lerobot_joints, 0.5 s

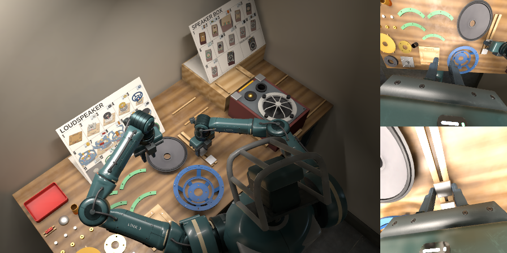R joints 82 3 -97 60 -93 80 34, 533 13 26, 0 0 -100, 40 -92 0, 40. L joints 115 57 -87 105 110 -109 -114, 409 271 311, 1 0 -100, 25 -97 0, 26. Torso joints 380. Base. Camera -285 357 1430, 55 -20 -81, -34 -94 0
{"right_j1.pos": 82.0, "right_j2.pos": 2.9, "right_j3.pos": -97.0, "right_j4.pos": 59.7, "right_j5.pos": -93.3, "right_j6.pos": 79.6, "right_j7.pos": 34.2, "right_grip.pos": 36, "left_j1.pos": 115.2, "left_j2.pos": 57.3, "left_j3.pos": -87.4, "left_j4.pos": 104.9, "left_j5.pos": 109.8, "left_j6.pos": -108.8, "left_j7.pos": -114.3, "left_grip.pos": 23, "t1.pos": 379.9, "forward.pos": 0.0, "left.pos": 0.0, "turn_left.pos": 0.0}

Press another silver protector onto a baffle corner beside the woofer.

{"right_j1.pos": 83.7, "right_j2.pos": 3.8, "right_j3.pos": -96.1, "right_j4.pos": 61.4, "right_j5.pos": -92.4, "right_j6.pos": 81.0, "right_j7.pos": 34.7, "right_grip.pos": 0, "left_j1.pos": 115.3, "left_j2.pos": 57.3, "left_j3.pos": -87.4, "left_j4.pos": 104.9, "left_j5.pos": 109.8, "left_j6.pos": -108.8, "left_j7.pos": -114.3, "left_grip.pos": 23, "t1.pos": 379.9, "forward.pos": 0.0, "left.pos": 0.0, "turn_left.pos": 0.0}
